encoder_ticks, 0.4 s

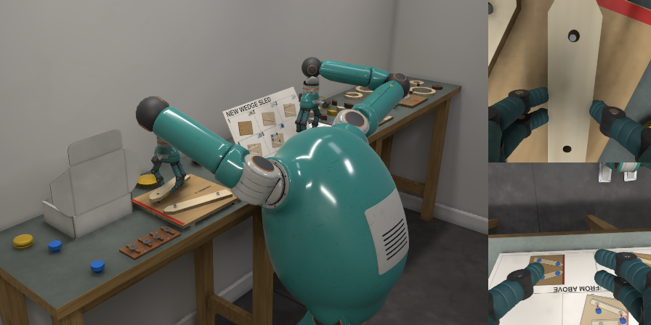R joints 137 119 -99 127 111 -99 -54, 318 -398 168, 0 0 -100, 0 100 0, 49, tips 0 -34 146, 12 32 147, -12 32 147. L joints 132 45 -116 85 -58 66 66, 543 98 59, 0 0 -100, 97 24 0, 36, tips 0 27 145, 12 -26 146, -12 -26 146. Torso joints 435. Base. Camera -727 1209 865, 59 -70 -40, -76 -64 0
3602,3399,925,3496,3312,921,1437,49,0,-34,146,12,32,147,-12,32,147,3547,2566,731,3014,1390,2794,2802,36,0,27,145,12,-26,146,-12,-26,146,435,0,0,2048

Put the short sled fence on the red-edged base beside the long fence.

3602,3399,925,3496,3312,921,1437,49,0,-33,146,12,33,147,-12,33,147,3539,2561,729,3015,1384,2784,2806,21,0,7,138,12,-9,141,-12,-8,141,435,0,0,2048
